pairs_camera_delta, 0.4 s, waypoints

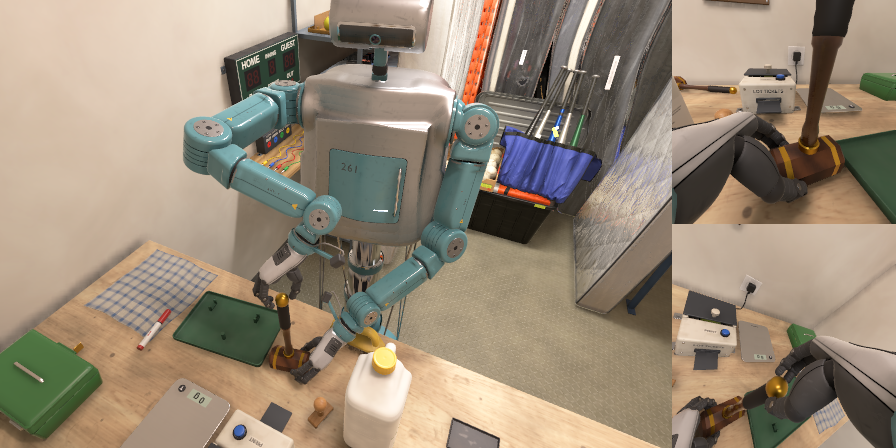R -120 162 813, -1 77 64, -94 21 -27, 33, tips 15 23 124, 24 72 125, 6 71 125. L -95 362 966, -66 46 59, 24 -62 75, 49, tips 16 -13 124, 21 -77 125, 5 -77 125. Base. Camera 1829, 1 -77 -64

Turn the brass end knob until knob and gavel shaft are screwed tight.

R: position x=-1 y=+1 z=-1 rotation rx=+0.1 ry=-7.9 rz=-6.6 grip=+4 thumb thumb_x=+0 thumb_y=-3 thumb_z=+0 index index_x=+0 index_y=+1 index_z=+0 middle middle_x=+0 middle_y=+2 middle_z=+0 | L: position x=+1 y=+1 z=+1 rotation rx=+0.0 ry=+0.1 rz=-0.1 grip=-15 thumb thumb_x=+1 thumb_y=-36 thumb_z=-9 index index_x=+0 index_y=+24 index_z=-6 middle middle_x=+0 middle_y=+13 middle_z=-4 | base forward=+0 left=+0 turn_left=+0.0
